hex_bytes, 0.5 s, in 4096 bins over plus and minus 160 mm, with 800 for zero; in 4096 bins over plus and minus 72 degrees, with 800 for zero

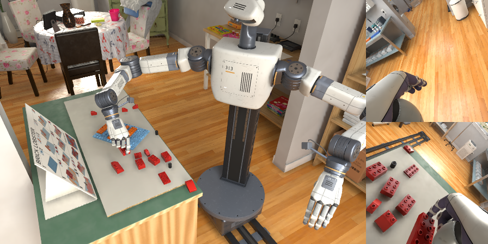R -266 795 922, -7 100 0, 56 4 -83, 39, tips 15 10 125, 15 83 125, 6 45 63, -10 43 56, -22 42 51. L 416 761 570, 0 100 0, 58 0 82, 96, tips 15 12 123, 21 -106 124, 4 -106 125, -13 -107 122, -28 -104 102. Base. Camera 888, 0 58 81, 100 1 0

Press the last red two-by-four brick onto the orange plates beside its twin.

9561858707AD82457DC06800800800800800800800800800800800800800800800800800800800800800000800800800800800800800800800800800800800800800800800800
